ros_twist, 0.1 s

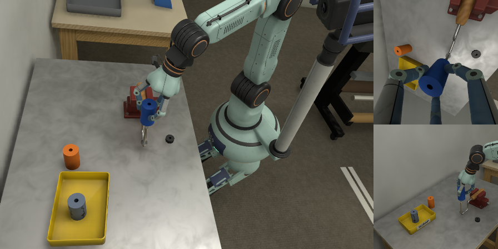R 431 75 193, 33 -1 -94, -81 51 -29, 37, tips 0 -24 146, 24 14 146, -25 14 146. Base. Camera 706 622 828, -42 -53 -73, -88 42 20

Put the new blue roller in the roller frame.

twist: {linear: {x: 0.001, y: 0.005, z: -0.007}, angular: {x: 0.00, y: 0.00, z: 0.00}}
gripper: {position: 0.023}
thumb: {thumb_x: 0.000, thumb_y: 0.000, thumb_z: 0.000}
index: {index_x: 0.000, index_y: 0.000, index_z: 0.000}
middle: {middle_x: 0.000, middle_y: 0.000, middle_z: 0.000}
cmd_vel: {linear: {x: 0.000, y: 0.000}, angular: {z: 0.00}}
